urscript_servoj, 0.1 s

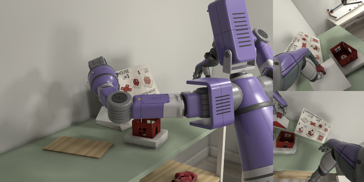R joints 155 28 -78 135 -86 100 -74, 355 -20 273, 0 0 -100, 100 0 0, 96, tips 15 -12 123, 21 106 124, 4 106 125, -13 107 122. L joints 113 69 -59 85 107 -81 -37, 539 344 194, 0 0 -100, -60 80 0, 9, tips 15 -31 124, 16 -65 125, 7 -45 63, -10 -43 56. Torso joints 335. Base. Camera -936 1061 725, 84 -47 -28, -50 -87 -1
servoj([2.6981, 0.4911, -1.3534, 2.3492, -1.5028, 1.7509, -1.2855]) # right
rq_move(0) # right
set_thumb([0.015, -0.012, 0.123]) # right
set_index([0.021, 0.106, 0.124]) # right
set_middle([0.004, 0.106, 0.125]) # right
set_ring([-0.013, 0.107, 0.122]) # right
servoj([1.9664, 1.1992, -1.0336, 1.4828, 1.8599, -1.4191, -0.6430]) # left
rq_move(232) # left
set_thumb([0.015, -0.031, 0.124]) # left
set_index([0.016, -0.065, 0.125]) # left
set_middle([0.007, -0.045, 0.063]) # left
set_ring([-0.010, -0.043, 0.056]) # left
set_torso([0.335])
set_base([0.000, 0.000, 0.0000])

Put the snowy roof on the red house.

servoj([1.9909, 1.1794, -1.0134, 1.6278, 1.8376, -1.4143, -0.4746]) # left
rq_move(255) # left
set_thumb([0.016, -0.042, 0.120]) # left
set_index([0.016, -0.054, 0.122]) # left
